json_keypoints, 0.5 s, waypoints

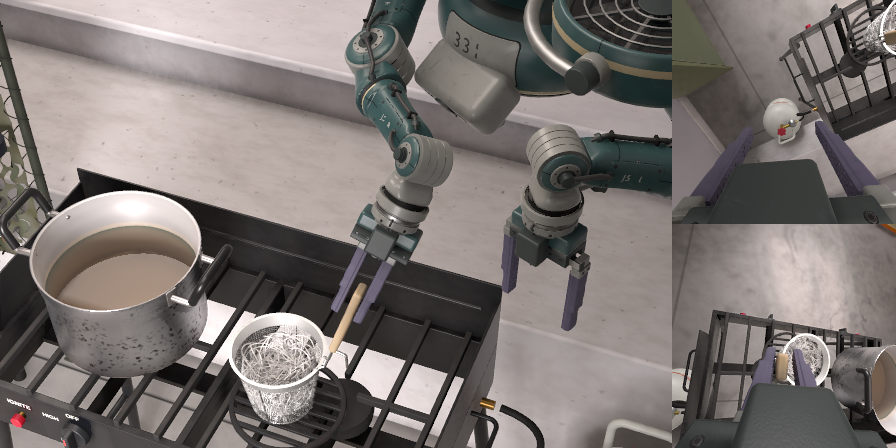R 466 69 274, 51 -10 -86, 35 -89 31, 22. L 349 282 353, 0 0 -100, 0 -100 0, 80. Camera 1159 787 1375, -50 -53 -69, -71 71 -3
{"right": {"points": [405.0, 81.2, 377.2, 458.5, 87.9, 268.0, 473.0, 51.1, 280.8]}, "left": {"points": [348.8, 281.7, 472.9, 348.8, 231.7, 352.9, 348.7, 331.7, 352.9]}}

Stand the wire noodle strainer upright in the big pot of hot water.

{"right": {"points": [405.4, 80.6, 376.2, 462.8, 78.3, 270.3, 469.8, 60.6, 276.4]}, "left": {"points": [348.7, 281.4, 472.9, 348.7, 231.4, 352.9, 348.6, 331.4, 352.9]}}
